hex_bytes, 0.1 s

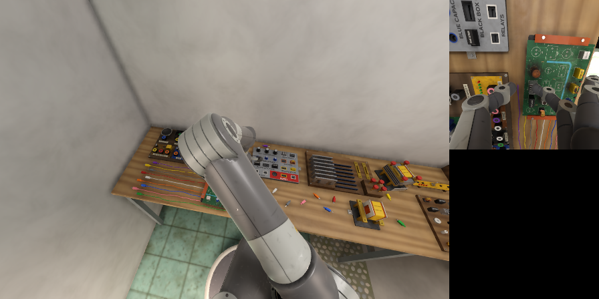R 79 825 463, 0 100 -3, -23 -3 -97, 30, tips 0 -28 176, 30 119 162, 0 25 178, -30 124 157. Base. Head 26 53. Camera 930, 0 80 59, 100 0 0

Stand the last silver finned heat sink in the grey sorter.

79D85988E800800800CD9800800800800800800800800800800800800800800800800800
